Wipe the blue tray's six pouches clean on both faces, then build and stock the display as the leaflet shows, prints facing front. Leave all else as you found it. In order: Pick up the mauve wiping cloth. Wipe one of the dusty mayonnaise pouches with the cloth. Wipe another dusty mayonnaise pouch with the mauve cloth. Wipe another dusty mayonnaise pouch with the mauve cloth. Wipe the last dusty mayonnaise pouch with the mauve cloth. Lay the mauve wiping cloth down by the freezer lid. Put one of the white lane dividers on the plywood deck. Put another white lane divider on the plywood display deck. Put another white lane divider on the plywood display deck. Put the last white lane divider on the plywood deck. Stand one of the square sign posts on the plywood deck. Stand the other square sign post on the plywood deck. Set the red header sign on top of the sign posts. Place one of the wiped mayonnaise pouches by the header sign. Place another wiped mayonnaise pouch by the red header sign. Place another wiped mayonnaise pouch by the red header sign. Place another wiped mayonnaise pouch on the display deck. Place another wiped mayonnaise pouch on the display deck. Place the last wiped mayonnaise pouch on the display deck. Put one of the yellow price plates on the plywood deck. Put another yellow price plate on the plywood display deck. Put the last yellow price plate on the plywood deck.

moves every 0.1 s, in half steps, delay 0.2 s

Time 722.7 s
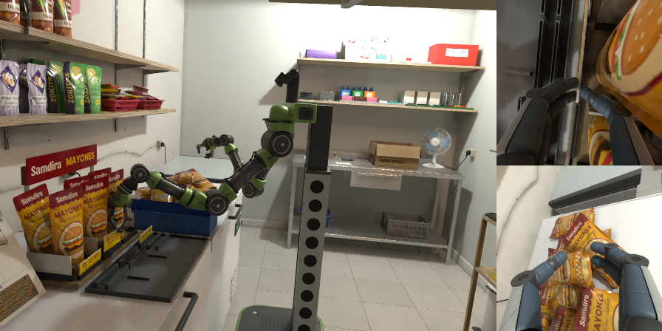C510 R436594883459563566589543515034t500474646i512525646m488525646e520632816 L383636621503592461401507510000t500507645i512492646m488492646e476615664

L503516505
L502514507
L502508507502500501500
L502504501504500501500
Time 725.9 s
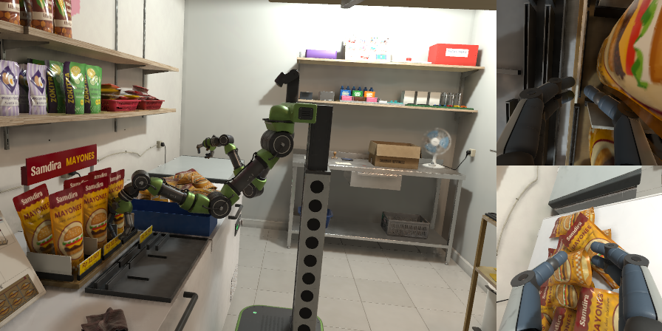C510 R436594883459563566589543515034t500474646i512525646m488525646e520632816 L383642621500595468401504511013t500516645i512485646m488486646e478616662

L581448505
L590460538
L579470578499500502500
L556480614497500503500
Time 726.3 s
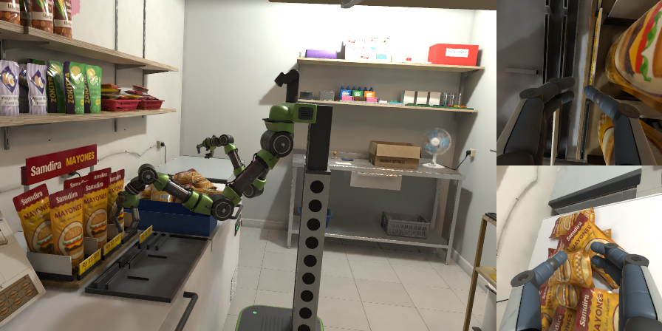C510 R436594883459563566589543515034t500474646i512525646m488525646e520632816 L393634622500595468401503511013t500516645i512485646m488486646e483621663

L541486632497502503500
L535490640497502503500
L530494639
L528508627497500503500
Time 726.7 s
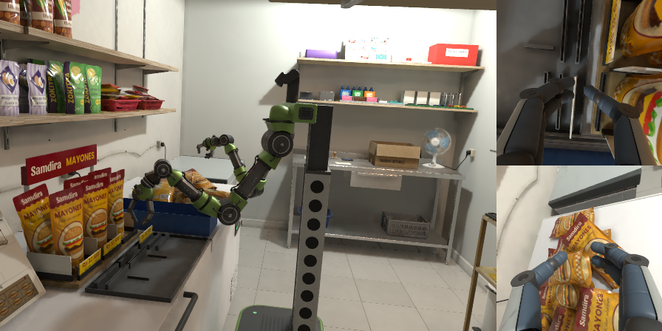C510 R436594883459563566589543515034t500474646i512525646m488525646e520632816 L401631642497594466401502512013t500516645i512485646m488486646e490627673

L526524607
L517540571
L509546536
L504536511502500501500
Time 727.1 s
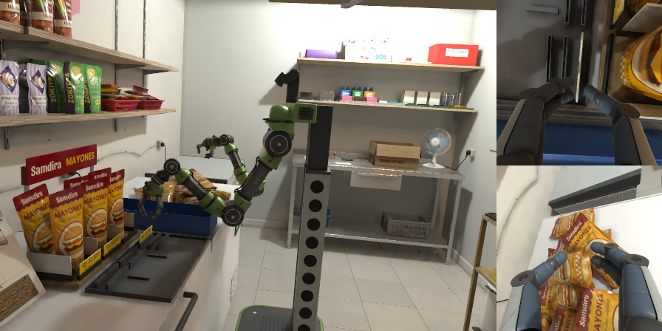C510 R436594883459563566589543515034t500474646i512525646m488525646e520632816 L405634661496594465401500512013t500516645i512485646m488486646e496631681

hold
hold
hold
hold
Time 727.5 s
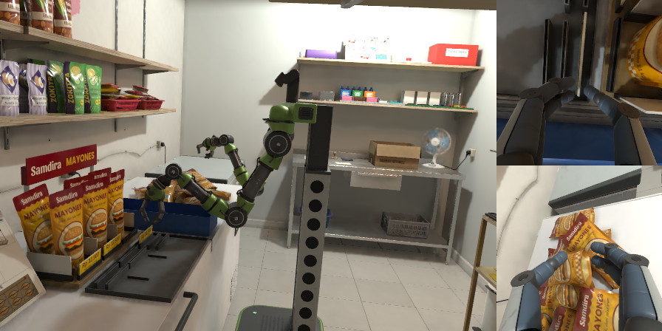C510 R436594883459563566589543515034t500474646i512525646m488525646e520632816 L406638662495594466401500512013t500516645i512485646m488486646e499633681

hold
L501514498
L501528498
L501538498501500498500
L501534498
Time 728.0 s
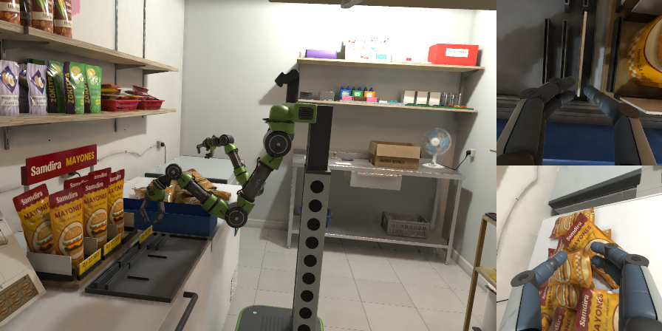C510 R436594883459563566589543515034t500474646i512525646m488525646e520632816 L406640662496594466401500512013t500516645i512485646m488486646e500633681

L501524498
hold
hold
Lt500497500i500504500m500503500
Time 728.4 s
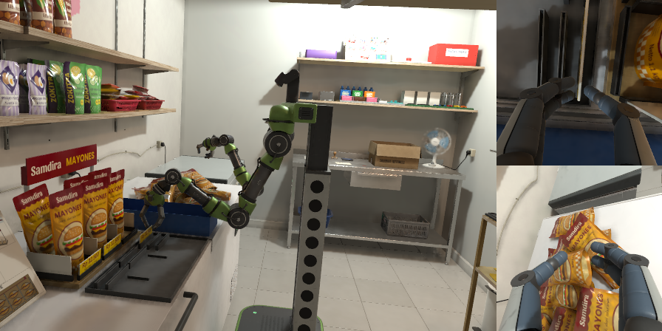C510 R436594883459563566589543515034t500474646i512525646m488525646e520632816 L406645662496594466401500512013t500516645i512485646m488486646e501634681

Lt500496500m500504500
Li500504500
Lt500496500i500505500m500504500
Lt500496500m500504500
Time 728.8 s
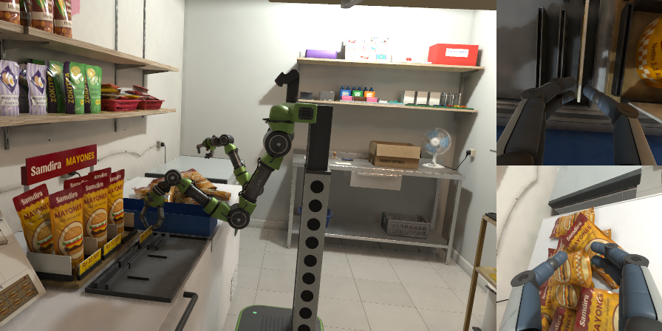C510 R436594883459563566589543515034t500474646i512525646m488525646e520632816 L406645662496594466401500512008t500513645i512488646m488488646e501634681

Li500505500m500504500
Lt500501500i500505500m500504500
Lt500497499i500503499m500502499
Lt500488494i500508495m500508496
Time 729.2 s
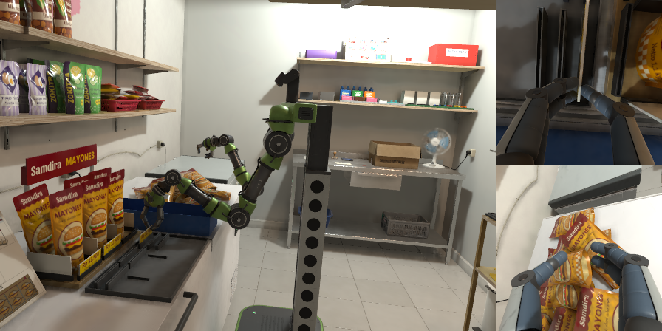C510 R436594883459563566589543515034t500474646i512525646m488525646e520632816 L406645662496594466401500512002t500510645i512492647m488491647e501634681

Lt500479489i500513492m500512493
Lt500479488i500515492m500514493
Lt500481489
Lt500482490
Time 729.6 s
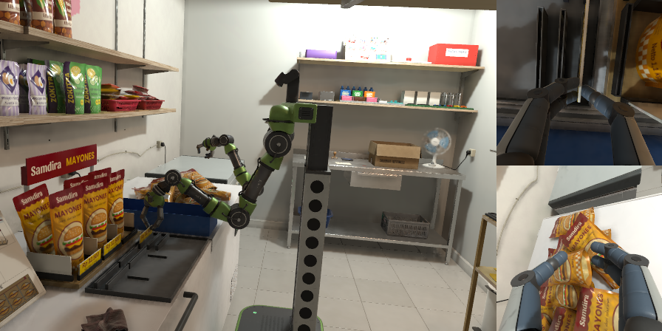C510 R436594883459563566589543515034t500474646i512525646m488525646e520632816 L406645662496594466401500512000t500508644i512493646m488493645e501634681

hold
hold
L500474500
L500448500
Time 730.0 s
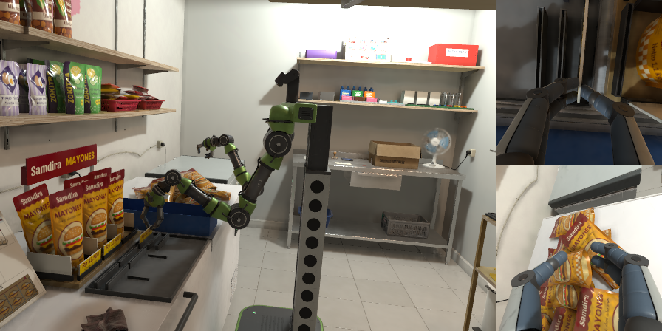C510 R436594883459563566589543515034t500474646i512525646m488525646e520632816 L406645662496594466401500512000t500508644i512493646m488493645e501634681

L494416498498500499500
L484404497495498496500
L461426494490496490500
L441464493486492486500
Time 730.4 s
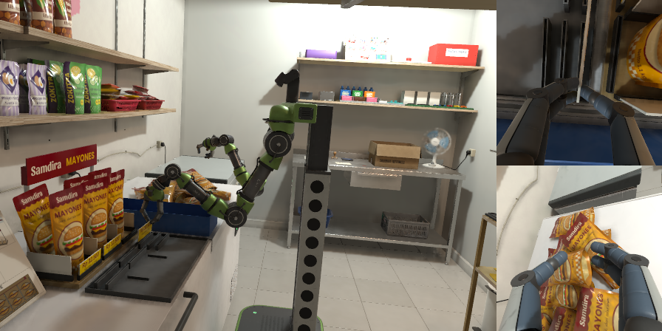C510 R436594883459563566589543515034t500474646i512525646m488525646e520632816 L404634662497594465401501512000t500508644i512493646m488493645e495631681

L431502495487494487500
L436522499491496492500
L446528502
L458526504
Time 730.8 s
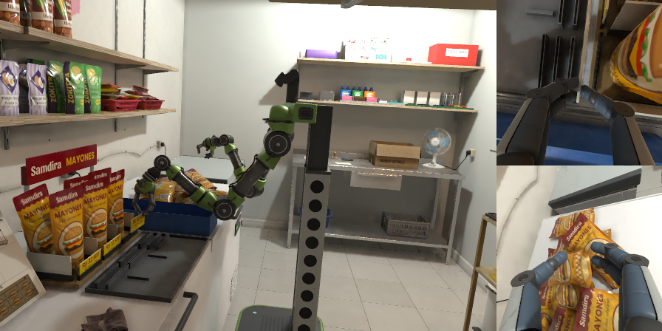C510 R436594883459563566589543515034t500474646i512525646m488525646e520632816 L394632661505591459401509508000t500508644i512493646m488493645e483623682

L475518502
hold
L497502500500500500500
hold
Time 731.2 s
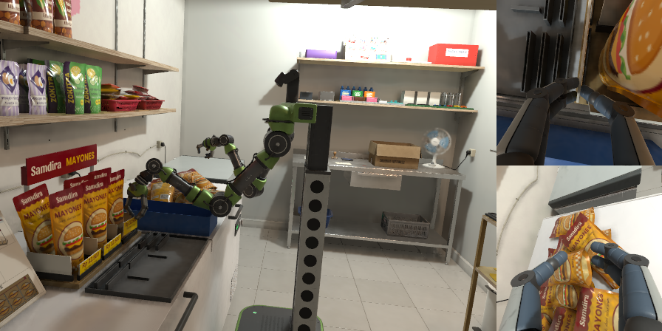C510 R436594883459563566589543515034t500474646i512525646m488525646e520632816 L388635662505591458401510508000t500508644i512493646m488493645e481621683

L501498498
hold
L503504497
L501514498
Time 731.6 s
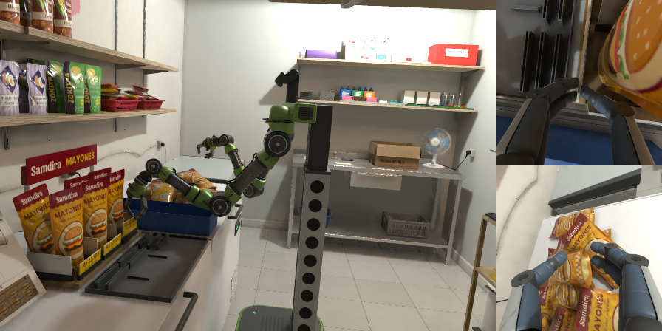C510 R436594883459563566589543515034t500474646i512525646m488525646e520632816 L388635662506591458401510508000t500508644i512493646m488493645e480621683

L502520501
L503518505
L503512505502500501500t500483491i500516492m500515492
L503506503504500501500
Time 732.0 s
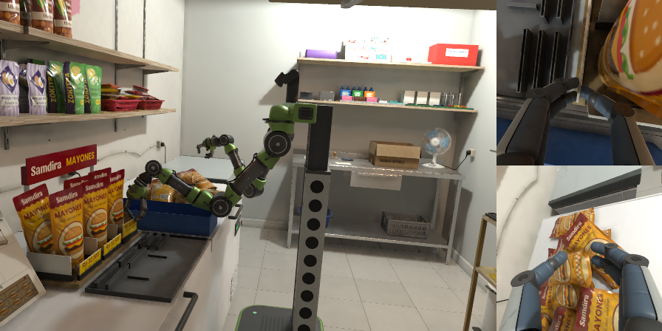C510 R436594883459563566589543515034t500474646i512525646m488525646e520632816 L388638662506591458401510508000t500508644i512493646m488493645e481622683

L501502498
L501500496506500499500
L501500496506500499500
L501500496508500499500
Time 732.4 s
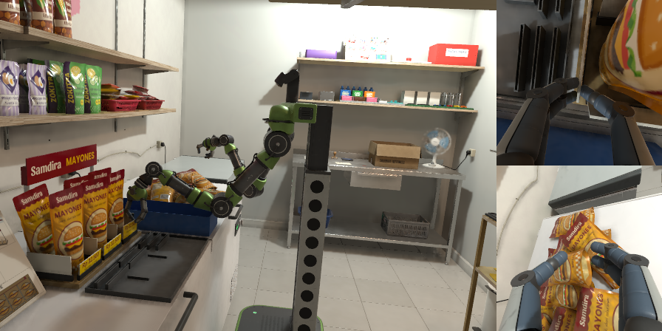C510 R436594883459563566589543515034t500474646i512525646m488525646e520632816 L388639662505592460401509508000t500508644i512493646m488493645e482622683

L501502496
L502504494506500499500
L501504496506500499500
L503502497
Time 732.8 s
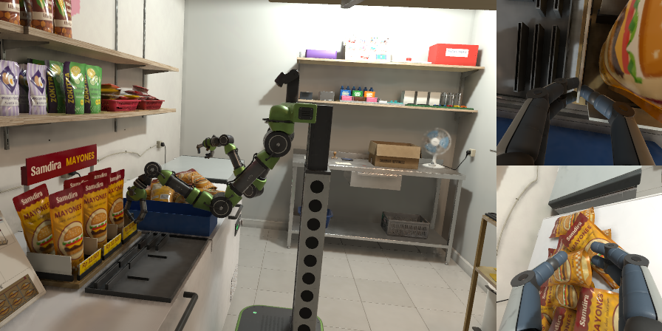C510 R436594883459563566589543515034t500474646i512525646m488525646e520632816 L388640662506593464401510508000t500508644i512493646m488493645e481622682

hold
hold
L503506500
L501512498t500487494i500512494m500511495
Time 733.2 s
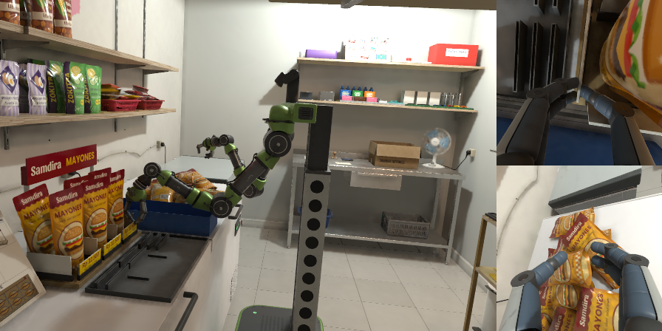C510 R436594883459563566589543515034t500474646i512525646m488525646e520632816 L388640661506594465401510509000t500508644i512493646m488493645e481622681

L501512498t500496498i500504498m500504498
Lt500501500i500499500m500499500
Lt500502500i500498500m500498500
L503502500t500503500i500497500m500497500
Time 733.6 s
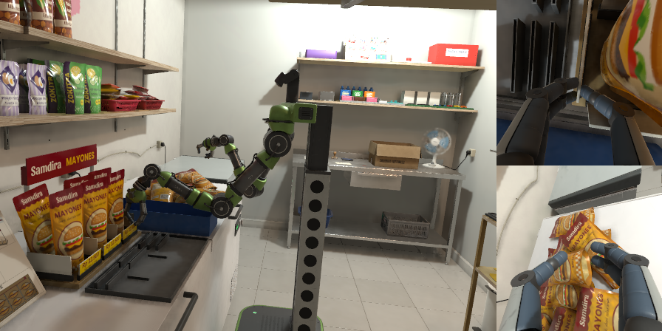C510 R436594883459563566589543515034t500474646i512525646m488525646e520632816 L388642661506594465401510509000t500509644i512492646m488492646e482622681

Lt500503500i500497500m500497500
hold
Li500497500m500497500
Lt500502501i500497501m500497501
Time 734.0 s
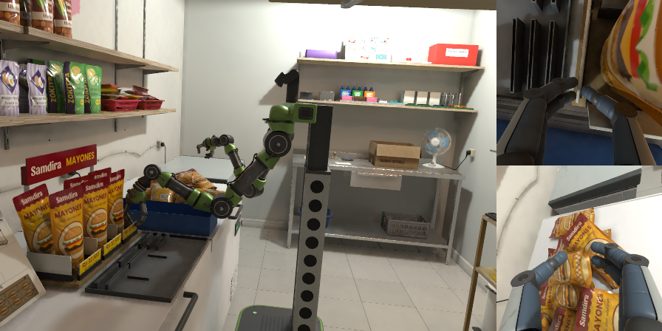C510 R436594883459563566589543515034t500474646i512525646m488525646e520632816 L388642661506594465401510509007t500512644i512489646m488489646e482622681

Lt500503501
hold
Lt500502501i500499500
Li500499500m500499500
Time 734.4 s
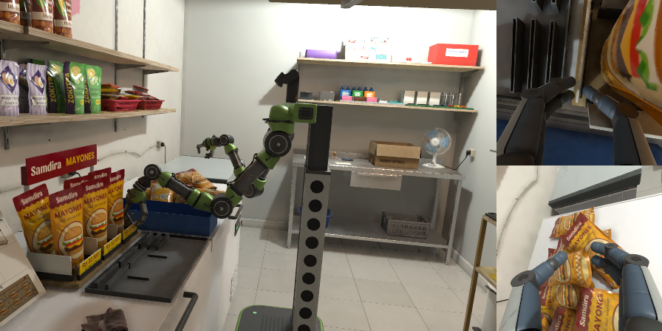C510 R436594883459563566589543515034t500474646i512525646m488525646e520632816 L388642661506594465401510509012t500515645i512486647m488486646e482622681

hold
hold
L506480499
L515460497
